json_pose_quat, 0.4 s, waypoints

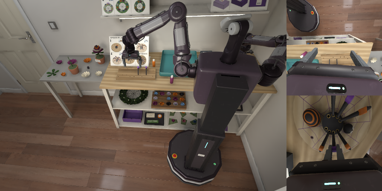R 580 -244 93, 0 0 -100, -88 -48 0, 13. L 192 589 319, 0 0 -100, 0 100 0, 110. Base. Camera -711 235 1031, 64 21 -74, 23 -97 -7
{"right": {"position": [0.580, -0.244, 0.093], "rotation": [0.001, 0.861, -0.508, -0.002], "gripper": 0.013}, "left": {"position": [0.192, 0.589, 0.319], "rotation": [0.001, 0.000, -1.000, 0.001], "gripper": 0.110}, "base": [0.000, 0.000, 0.000]}

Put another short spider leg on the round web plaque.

{"right": {"position": [0.580, -0.244, 0.080], "rotation": [0.000, 0.861, -0.508, -0.002], "gripper": 0.000}}
